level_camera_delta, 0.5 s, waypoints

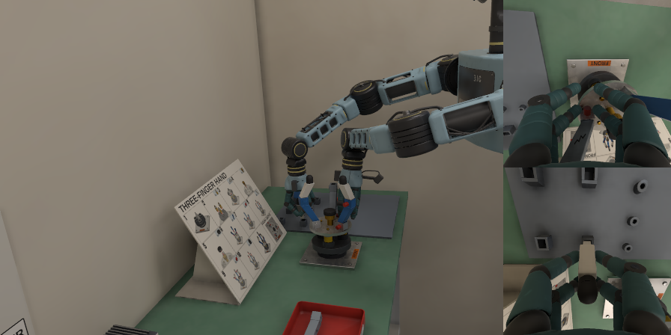R 106 602 1410, 2 100 -1, 94 -2 -33, 15, tips 19 -15 130, 19 16 131, -19 6 128, -19 -6 127. L 235 552 1253, -15 98 -11, -34 -15 -93, 17, tips 19 17 131, 19 -16 131, -19 -16 131, -19 16 131. Base. Camera 674, -3 29 96, 100 10 0

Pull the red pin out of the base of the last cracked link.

R502512499500502501486t500511495i500480491m500490495r500510495 L492507501500500501499t500500500i500500499m500499500 B500500500
